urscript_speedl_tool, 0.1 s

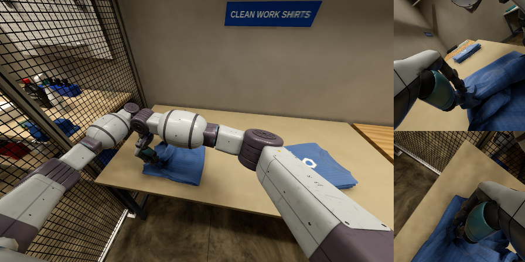R -216 579 404, 47 88 -8, -87 47 15, 0, tips 17 47 153, 30 63 154, 6 65 155. L -183 573 590, 46 88 -8, -87 47 15, 0, tips 21 -50 153, 33 -67 156, 6 -57 152. Base. Head 10 42. Camera 681, 0 67 74, 100 0 0

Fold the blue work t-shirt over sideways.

speedl(in_tool([-0.008, 0.077, 0.048, 0.01, -0.01, -0.04]), a=5) # right
rq_move(255) # right
set_thumb([0.000, 0.000, 0.000]) # right
set_index([0.000, 0.000, 0.000]) # right
set_middle([0.000, 0.000, 0.000]) # right
speedl(in_tool([-0.003, 0.075, 0.056, 0.00, 0.00, 0.00]), a=5) # left
rq_move(255) # left
set_thumb([0.000, 0.000, 0.000]) # left
set_index([0.000, 0.000, 0.000]) # left
set_middle([0.000, 0.000, 0.000]) # left
set_base([0.000, 0.000, 0.00])
set_head([0.00, 0.00])
